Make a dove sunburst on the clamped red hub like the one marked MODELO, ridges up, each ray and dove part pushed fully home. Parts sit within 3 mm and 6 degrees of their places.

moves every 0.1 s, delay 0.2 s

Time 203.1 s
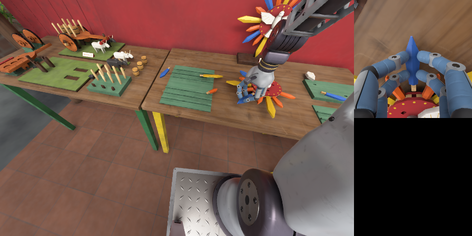C555 R582600351500600500449500586012t518487645i518515645m482513646r482486646e561471287

R508498506
R505499503499500500500
R504500502
R504500503
R505500503
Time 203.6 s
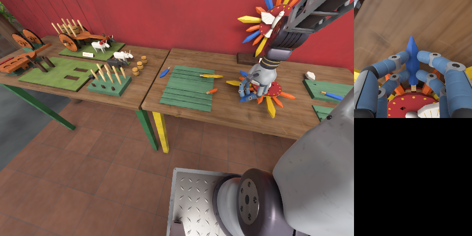C555 R585599353500600497449503586012t518487645i518515645m482513646r482486646e563472290

R505500503
R506500504
R506500505
R507500505
R507500505
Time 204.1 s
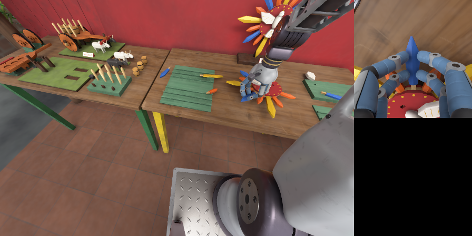C555 R587599354500600496449503586012t519487645i518515645m482513646r482486646e564473291

R507500505
R507500505
R507500504
R506500504
R505500504
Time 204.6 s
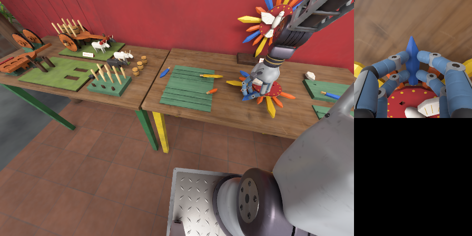C555 R589599356500600496449503586012t519487645i518515645m482513646r482486646e565474292

hold
hold
R503500502t500526485i500463476m500463475r500538474
R501500500t500510494i500481490m500481489r500520489
R501499500t500491500i500505499m500507499r500494499
Rt500484502i500515501m500517501r500484501
